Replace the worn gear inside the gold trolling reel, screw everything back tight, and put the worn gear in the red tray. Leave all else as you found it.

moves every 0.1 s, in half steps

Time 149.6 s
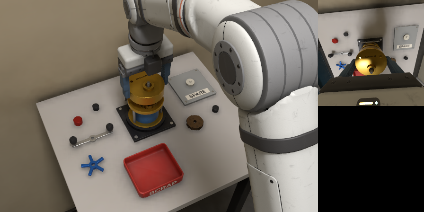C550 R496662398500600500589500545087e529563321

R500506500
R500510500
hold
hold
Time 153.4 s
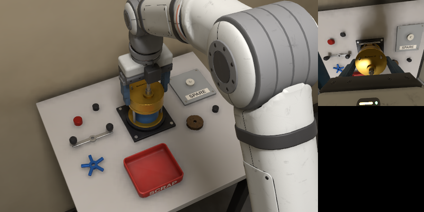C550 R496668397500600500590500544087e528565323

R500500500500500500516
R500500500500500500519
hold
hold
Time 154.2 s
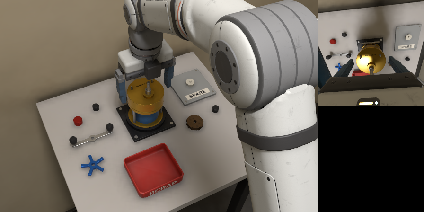C550 R496663398500600500590500544106e528564322

R501422498
R504422500500500500460
R519434502500502500460
R539450507500502500460
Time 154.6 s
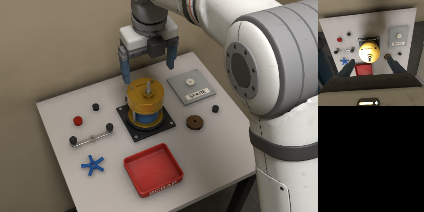C550 R499648398500600500590500543093e531560317

R573480514500504500460
R600506518500504500460
R612528519500504500460
R612542519500504500460
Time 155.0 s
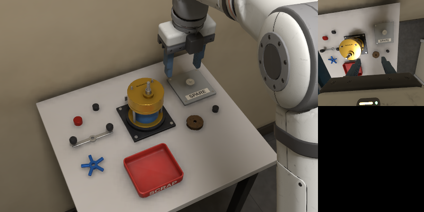C550 R519650401499600500591500541057e539559317

R609554518498504499465
R602560517500504500500
R582560514501504498500
R556560508501504498500
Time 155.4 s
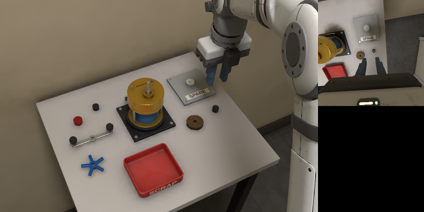C550 R539663405499600500592500538026e546561322

R527570504501504498500
R510576502
R500570500500504500500
R498554499500504500500
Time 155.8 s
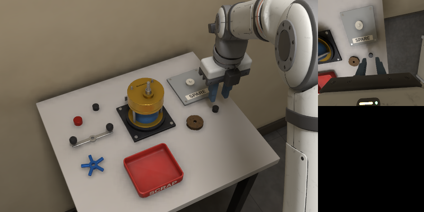C550 R541677405500600500593500536026e547566329

R500530500
hold
hold
hold
hold
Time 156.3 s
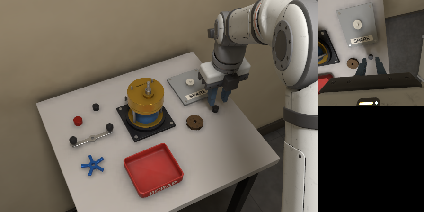C550 R541681405500600500594500535026e547567331

R498524499
R498546499
R500544500
R500524500
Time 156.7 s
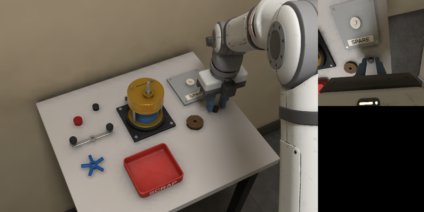C550 R541688405500600500594500535026e547570334

R501510498
hold
R500500500
R500498500500500500474
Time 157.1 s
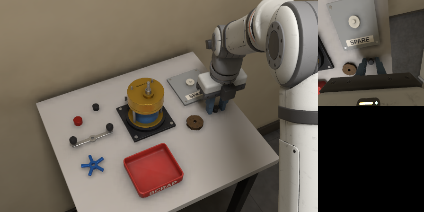C550 R541689405500600500594500535026e547571334

hold
hold
hold
hold
hold
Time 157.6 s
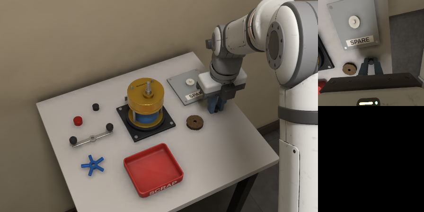C550 R541689405500600500594500535016e547571334

R500486500
R500472500500492500500
R496456498500454500500
R491446500500412500500
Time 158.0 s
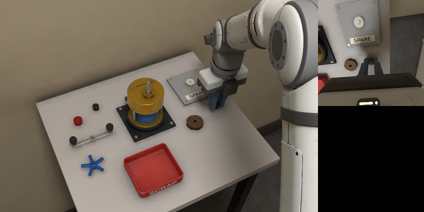C550 R541684405500600500588500548016e547568332

R478434501500390500500
R465428499500386500500
R450430499498386499500
R438436500500386500500
